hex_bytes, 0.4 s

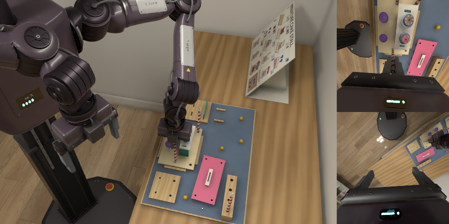R -176 594 402, 0 100 0, 70 0 72, 110. L 4 981 674, 0 100 0, 97 0 -24, 9. Base. Camera 1114, -2 76 65, 100 2 0

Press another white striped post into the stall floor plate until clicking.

800800800800800800000800803840800800800FFF800800800
